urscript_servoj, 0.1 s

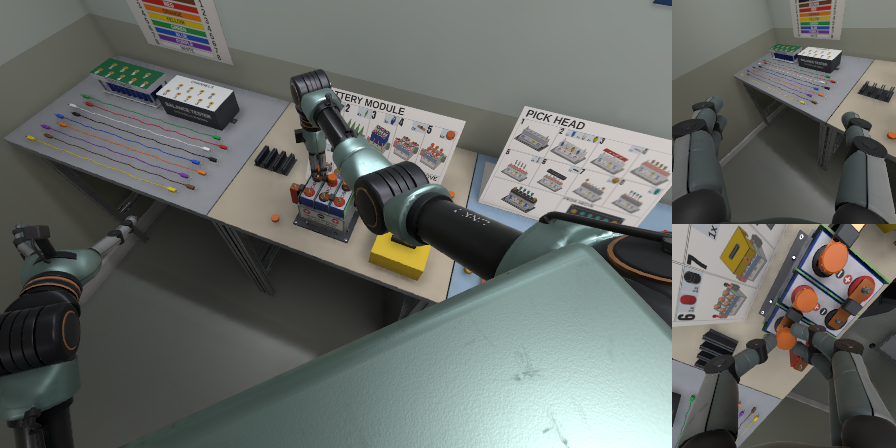R joints 50 -4 44 -3 -93 -166, 653 -195 174, 0 0 -100, -98 20 0, 14, tips 0 -16 145, 12 15 146, -12 16 147. L joints -13 17 136 0 -55 92, 530 283 348, 93 4 -37, -5 -97 -25, 126, tips 0 75 145, 12 -74 147, -12 -74 147. Torso joints 935. Base. Camera 117 -26 800, 47 -20 -86, -39 -92 0
servoj([0.8711, -0.0747, 0.7592, -0.0483, -1.6305, -2.8896]) # right
rq_move(226) # right
set_thumb([0.000, -0.016, 0.145]) # right
set_index([0.012, 0.015, 0.146]) # right
set_middle([-0.012, 0.016, 0.147]) # right
servoj([-0.2265, 0.3016, 2.3697, 0.0023, -0.9537, 1.6099]) # left
rq_move(0) # left
set_thumb([0.000, 0.075, 0.145]) # left
set_index([0.012, -0.074, 0.147]) # left
set_middle([-0.012, -0.074, 0.147]) # left
set_torso([0.935])
set_base([0.000, 0.000, 0.0000])

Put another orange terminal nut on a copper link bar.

servoj([0.8616, -0.0720, 0.7679, -0.0472, -1.6292, -2.8919]) # right
rq_move(254) # right
set_thumb([0.000, -0.006, 0.141]) # right
set_index([0.012, 0.007, 0.143]) # right
set_middle([-0.012, 0.007, 0.144]) # right
set_base([0.000, 0.000, 0.0002])
